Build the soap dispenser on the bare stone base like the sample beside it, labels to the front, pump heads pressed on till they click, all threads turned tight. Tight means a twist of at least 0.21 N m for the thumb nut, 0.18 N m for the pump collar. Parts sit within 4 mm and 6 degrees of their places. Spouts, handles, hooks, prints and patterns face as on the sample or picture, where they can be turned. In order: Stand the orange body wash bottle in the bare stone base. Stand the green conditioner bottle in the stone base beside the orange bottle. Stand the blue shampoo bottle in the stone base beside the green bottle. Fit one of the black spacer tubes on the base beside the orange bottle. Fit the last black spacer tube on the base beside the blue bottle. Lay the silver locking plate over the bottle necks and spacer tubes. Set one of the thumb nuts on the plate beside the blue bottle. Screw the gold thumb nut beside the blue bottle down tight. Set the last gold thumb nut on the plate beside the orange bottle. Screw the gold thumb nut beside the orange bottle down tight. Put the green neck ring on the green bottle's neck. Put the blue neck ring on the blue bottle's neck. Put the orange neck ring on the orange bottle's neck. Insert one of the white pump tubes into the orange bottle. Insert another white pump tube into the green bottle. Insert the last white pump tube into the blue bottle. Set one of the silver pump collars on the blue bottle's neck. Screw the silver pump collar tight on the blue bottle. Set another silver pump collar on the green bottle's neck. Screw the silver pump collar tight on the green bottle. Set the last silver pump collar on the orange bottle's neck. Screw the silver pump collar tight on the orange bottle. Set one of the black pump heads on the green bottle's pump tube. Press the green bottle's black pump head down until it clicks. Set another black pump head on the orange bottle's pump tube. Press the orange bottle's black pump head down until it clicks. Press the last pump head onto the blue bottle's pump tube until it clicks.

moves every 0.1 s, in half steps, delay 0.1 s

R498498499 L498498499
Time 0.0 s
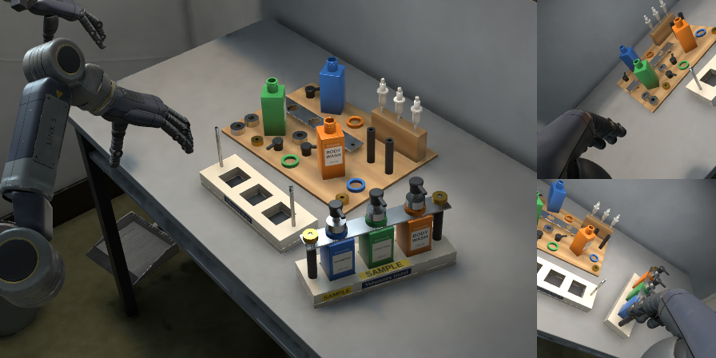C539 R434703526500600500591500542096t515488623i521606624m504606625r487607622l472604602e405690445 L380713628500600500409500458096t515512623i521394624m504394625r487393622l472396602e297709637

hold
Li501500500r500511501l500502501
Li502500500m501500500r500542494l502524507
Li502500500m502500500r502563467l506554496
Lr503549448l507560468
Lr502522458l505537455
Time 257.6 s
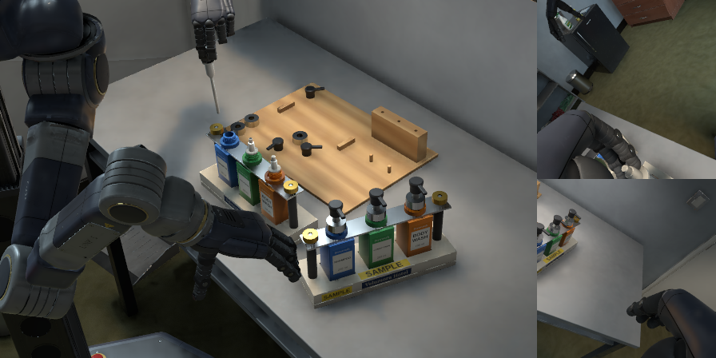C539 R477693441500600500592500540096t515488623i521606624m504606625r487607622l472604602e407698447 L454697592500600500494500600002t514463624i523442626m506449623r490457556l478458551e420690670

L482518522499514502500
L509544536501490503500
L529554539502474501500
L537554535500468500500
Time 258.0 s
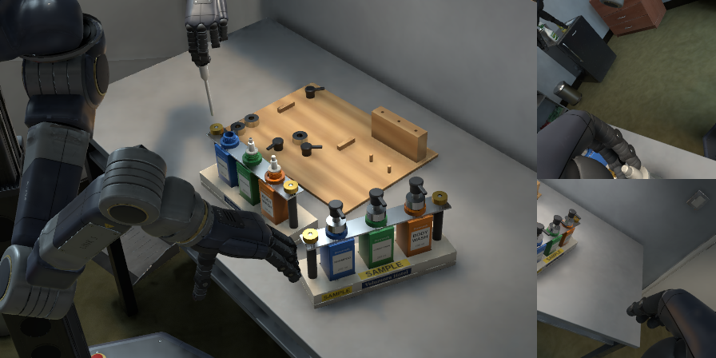C539 R477693441500600500592500540096t515488623i521606624m504606625r487607622l472604602e407698447 L453705598499600500495500600002t515463624i523442626m506449623r490457556l478458551e411696670

L529548525500476500500t503491497i499509497m500501500
L515538513501486498500t504490497
L505522503t503492497
L499506502t503493498i498507498
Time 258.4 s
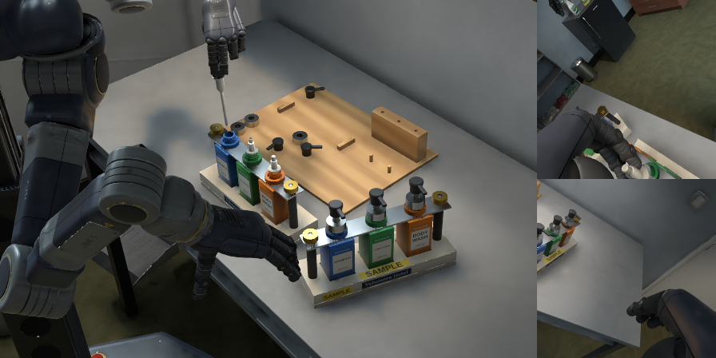C539 R477693441500600500592500540096t515488623i521606624m504606625r487607622l472604602e407698447 L458713601500600500483500598001t515462624i524442626m506449624r490457556l478458551e405700668

Lt502497499i498505498m500498500
Lr500500501l500501501
L499500502498500499500t503494498i499507497m500499500
L502502504490500500500t502495499i499505499
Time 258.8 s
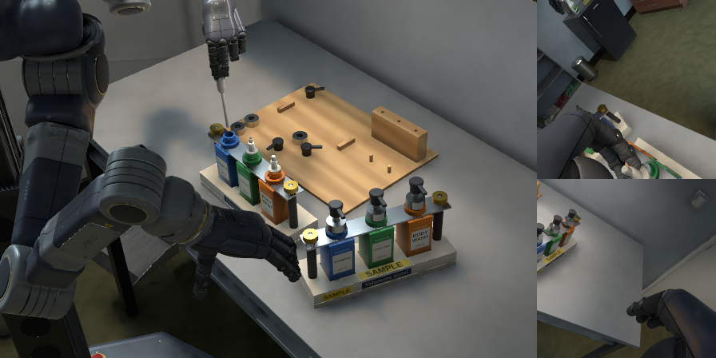C539 R477693441500600500592500540096t515488623i521606624m504606625r487607622l472604602e407698447 L458713601500600500483500598003t514464624i524442625m506448623r490457556l478459551e404701667

L503504507484500501500t502496499m500500501r500500501l501500501
L503510507487498501500e479512492
L499516504i499505498r500501501l501500501
L499522502
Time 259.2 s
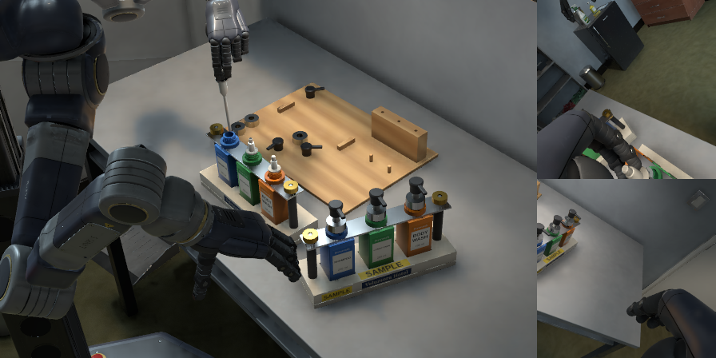C539 R477693441500600500592500540096t515488623i521606624m504606625r487607622l472604602e407698447 L459716602499600491482509598004t514464624i524443626m506447624r490458558l479459552e400704665

L497528501
L497542501
L497554501
L497560501
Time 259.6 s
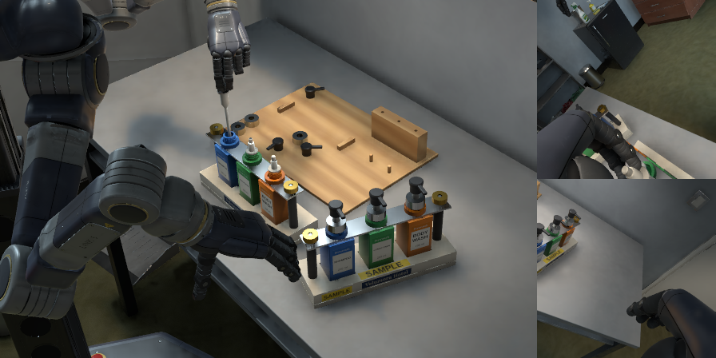C539 R477693441500600500592500540096t515488623i521606624m504606625r487607622l472604602e407698447 L459723602499600491482509598004t514464624i524443625m506447624r490458558l479459553e397707663

L499560502t502494498i499505498
L499560502
L497558501m500501499e477512484
L497556501500500500500t502495499
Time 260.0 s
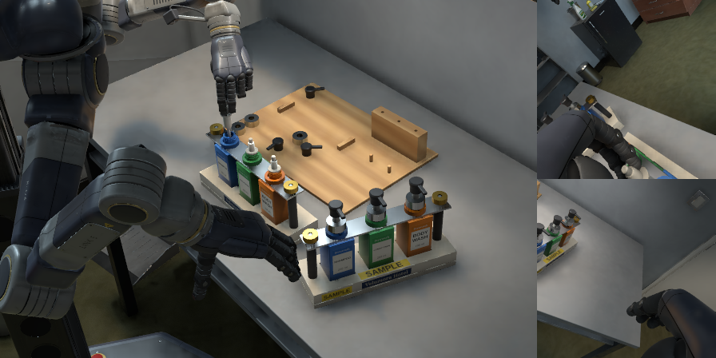C539 R477693441500600500592500540096t515488623i521606624m504606625r487607622l472604602e407698447 L459737602499600491482509598003t515463624i524442625m506447624r490458558l479459553e391712657

L497552501t502496499i499505499m500499500
L497540501m500499500
L499524502
L498510503
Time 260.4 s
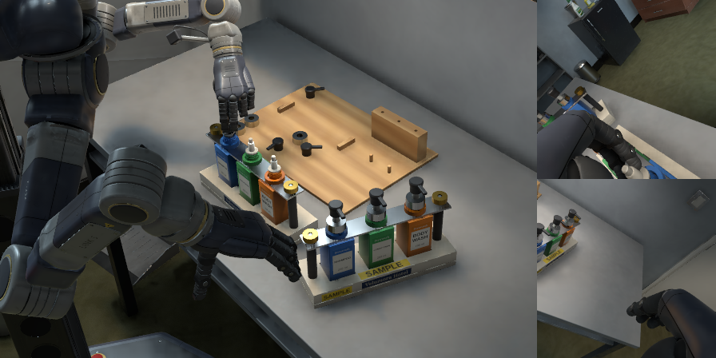C539 R477693441500600500592500540096t515488623i521606624m504606625r487607622l472604602e407697447 L459748602499600491482509598004t514464624i524442626m506447624r490458558l479459553e387715653

L496502502
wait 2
Lt501497499i499504498
L497500501500498500500t500499500i500501500
L497500501500500500500t500501500i500499500m500499500
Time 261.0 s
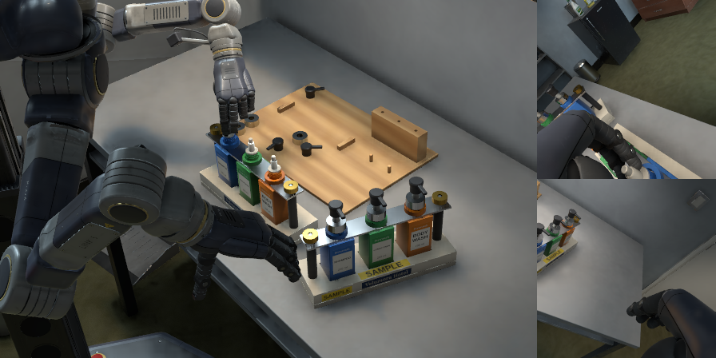C539 R477693441500600500592500540096t515488623i521606624m504606625r487607622l472604602e407698447 L459748602499600491482508598004t514464624i524443626m506447624r490458558l479459553e386715653

Lt500502500i500498500m500497500
L499500502t501503500i500497500m500496500
L499496502t501504500i500495500m500495500
L497474501t501507500i500493500m500491501r500500502l500502502
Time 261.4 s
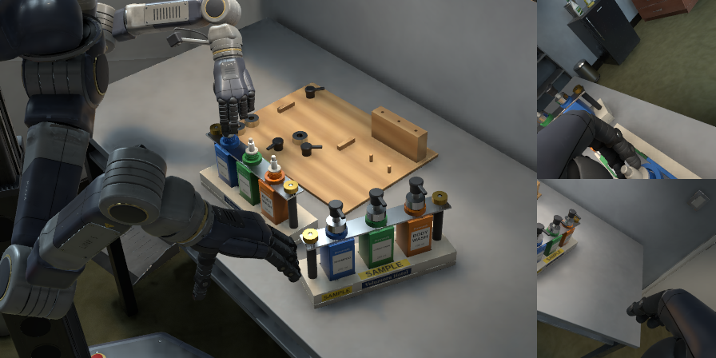C539 R477693441500600500592500540096t515488623i521606624m504606625r487607622l472604602e407698447 L459748602499600491482508598010t514466624i524440626m506444624r490458558l479459553e387715653

L497452505t500504500i500497500m500494501r500500504l500501504
L497444529t500510500i500491500m500488501
L495450553503498499500t500511500i500489500m500487501r499500503l500500502
L495492570503496499500l500500502
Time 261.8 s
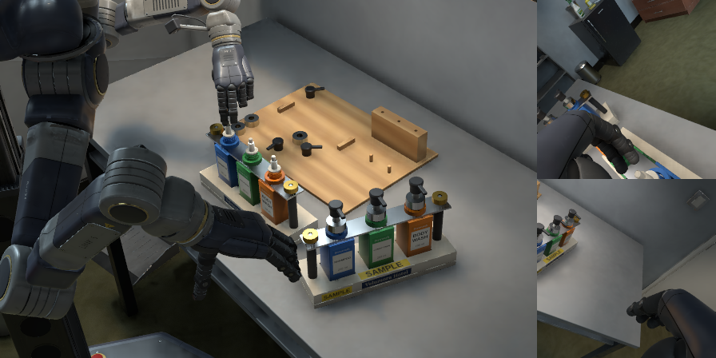C539 R477693441500600500592500540096t515488623i521606624m504606625r487607622l472604602e407698447 L459739605499600491482508598023t515473624i524433626m506435625r490458562l479460556e388713656

L496538580503496499500r500500502
L495562581504496501500r500500502l500500502
L497568578504496501500e476494500
L496568575504496501500r500501501e483494503
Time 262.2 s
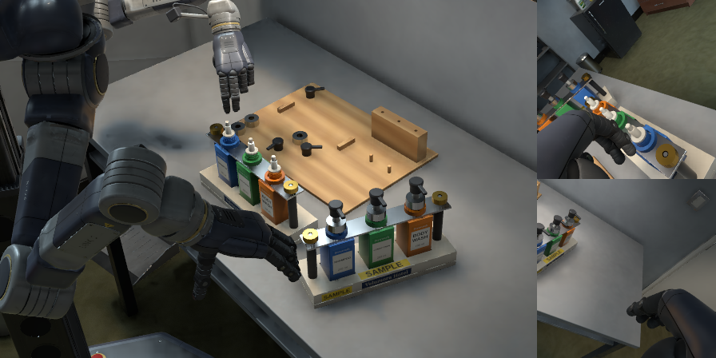C539 R477693441500600500592500540096t515488623i521606624m504606625r487607622l472604602e407697447 L458746623499600494479505598042t515482624i524424626m506425625r490458564l478460558e382711658

L495566577504496501500r500501501e489496502
L495566577506496499500l501501501e495496504
L495566577r500501501
L495568574504496498500
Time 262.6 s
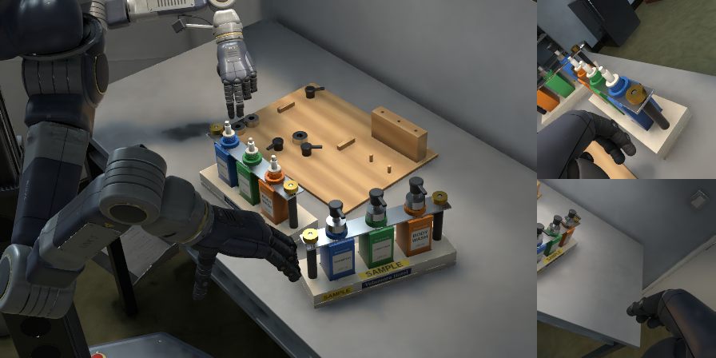C539 R477693441500600500592500540096t515488623i521606624m504606625r487607622l472604602e407697447 L458762640499600497476502597043t515482624i524424626m506425625r490459565l479461560e381710658

L498566567504496498500
L498556542
L497542518
L498524503502500501500
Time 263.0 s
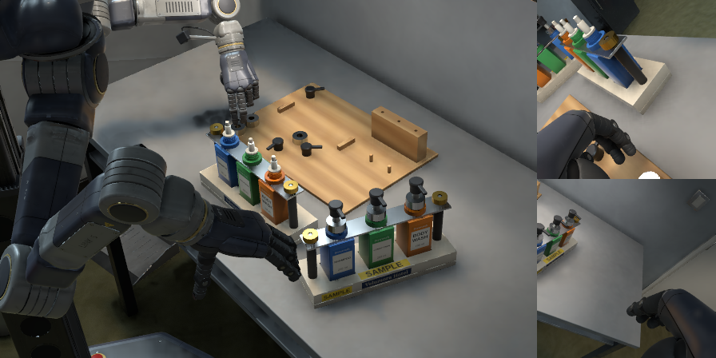C539 R477693442500600500592500540096t515488623i521606624m504606625r487607622l472604602e407697447 L457774652500600499474501597043t515482624i524424626m506425625r490460566l479461560e383710659

hold
hold
hold
hold
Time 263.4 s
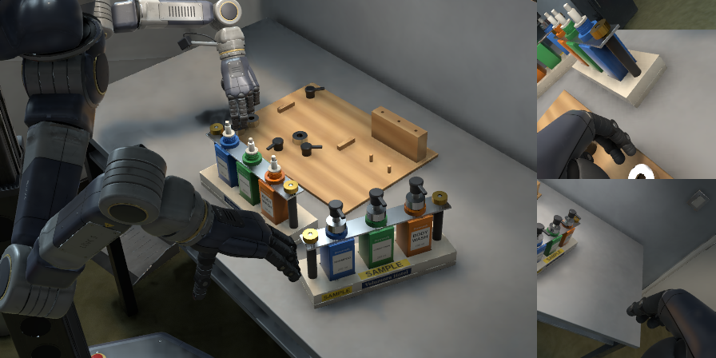C539 R477693441500600500592500540096t515488623i521606624m504606625r487607622l472604602e407697447 L457777652499600499474501597043t515482624i524424626m506425625r490460566l479461560e384711658

hold
L500498500
hold
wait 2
L498516499501500498500
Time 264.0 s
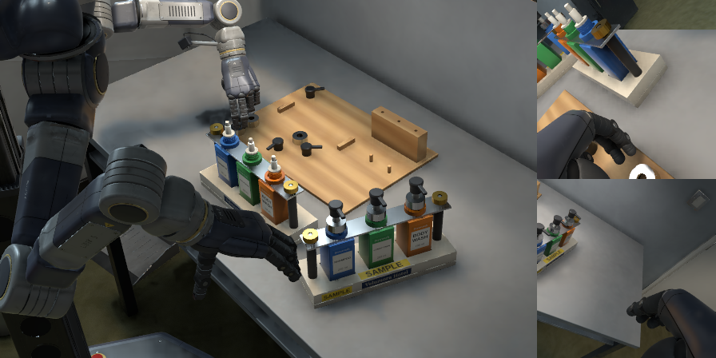C539 R477693441500600500592500540096t515488623i521606624m504606625r487607622l472604602e407697447 L458777652499600499474500597043t515482624i524424626m506425625r490460566l479461560e384711658

L498530499
L497530501
L497522501t500496500i500505500m500505500
L498512499501498498500t500495500i500506500
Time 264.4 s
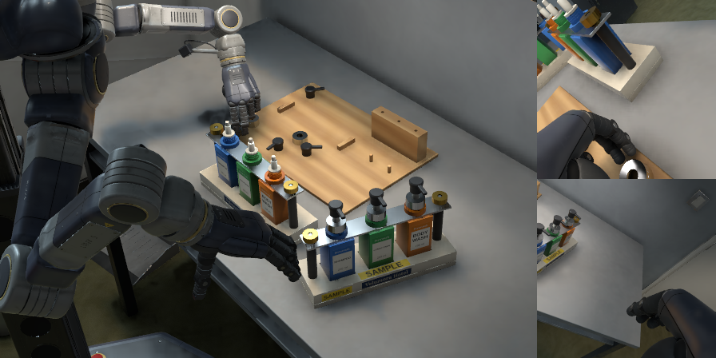C539 R477693442500600500592500540096t515488623i521606624m504606625r487607622l472604602e407697447 L458783652500600500474500597041t515481624i524425626m506426625r490460566l479461560e385712657

Li500507500m500505500
Lt500496500i500507500m500505500
L499500502500502500500t500496500i500507500m500505500
L499500502t500501500i500502499m500506500
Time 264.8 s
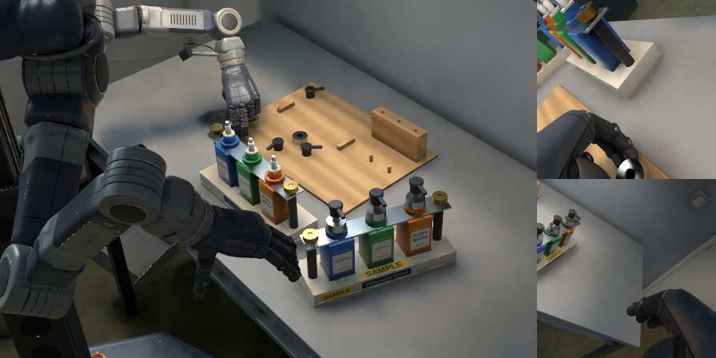C539 R477693441500600500592500540096t515488623i521606624m504606625r487607622l472604602e407697447 L458783652501600500474500596030t515478624i524432626m506432626r490460566l479461560e385712656

Lt500497500i499504499m500502500
Lt501490498i499506498m500503498r500500498l500499498
Lt502482496i499509498m500505497r500500497l501500497
Lt502481495i499510498m500507497r500500497l501500497
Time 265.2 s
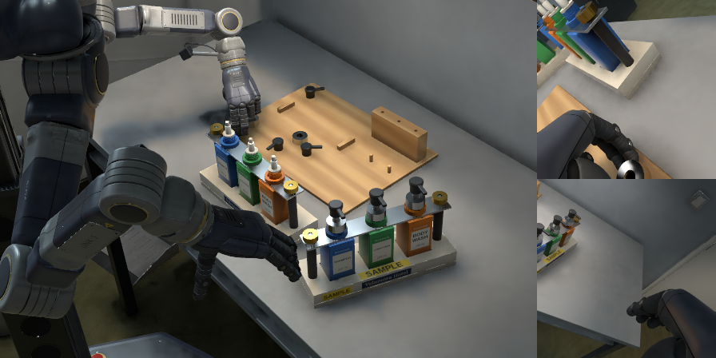C539 R477693441500600500592500540096t515488623i521606624m504606625r487607622l472604602e407697447 L458783652500600500474500597029t515478624i524434626m506434625r490460565l479461559e385712657

Lm499508497r500500497l501500497
L498486499i498511497r500500497e497492508
L497462501r500500497l500500498
L498432499r500500497l500500498
